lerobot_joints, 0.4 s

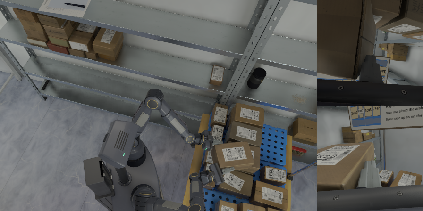R joints 15 41 29 123 4 -73 139, 593 -138 1132, 100 4 4, 4 -100 1, 0. L joints -15 30 11 114 29 -33 -41, 585 25 1137, 90 -28 -34, 27 96 -6, 0. Torso joints 576. Base. Camera 52 -400 2583, 14 46 -87, 97 -25 2
{"right_j1.pos": 15.0, "right_j2.pos": 40.7, "right_j3.pos": 29.3, "right_j4.pos": 122.8, "right_j5.pos": 4.4, "right_j6.pos": -72.7, "right_j7.pos": 139.3, "right_grip.pos": 0, "left_j1.pos": -14.5, "left_j2.pos": 29.6, "left_j3.pos": 10.6, "left_j4.pos": 114.5, "left_j5.pos": 29.3, "left_j6.pos": -33.2, "left_j7.pos": -41.3, "left_grip.pos": 0, "t1.pos": 575.8, "forward.pos": 0.0, "left.pos": 0.0, "turn_left.pos": 0.0}

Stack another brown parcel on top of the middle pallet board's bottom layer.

{"right_j1.pos": 18.6, "right_j2.pos": 38.3, "right_j3.pos": 28.3, "right_j4.pos": 124.1, "right_j5.pos": 10.4, "right_j6.pos": -79.2, "right_j7.pos": 138.9, "right_grip.pos": 0, "left_j1.pos": -13.4, "left_j2.pos": 40.4, "left_j3.pos": 17.2, "left_j4.pos": 99.6, "left_j5.pos": 16.6, "left_j6.pos": -20.2, "left_j7.pos": -40.0, "left_grip.pos": 0, "t1.pos": 576.0, "forward.pos": 0.0, "left.pos": 0.0, "turn_left.pos": 0.0}
